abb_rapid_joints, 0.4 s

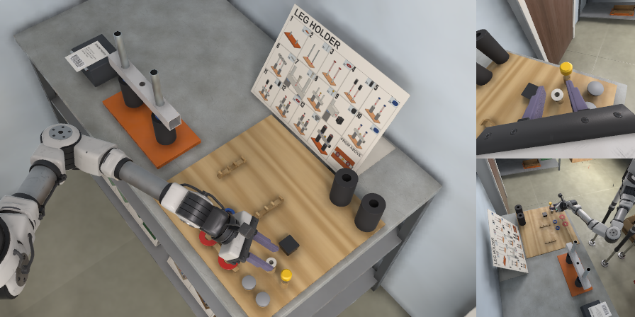R joints -48 74 98 122 126 42 -24, 715 -256 864, 40 -68 -62, -86 -52 0, 40. Torso joints 624. Camera 324 -583 2039, 37 41 -83, 74 -67 0
MoveAbsJ [-47.8,74.4,97.9,121.7,125.6,42.2,-23.7], vmax, fine, tool0;
g_MoveTo 39.8;
Set_torso [623.7];

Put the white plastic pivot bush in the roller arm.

MoveAbsJ [-47.9,72.0,100.1,119.7,128.0,40.7,-22.8], vmax, fine, tool0;
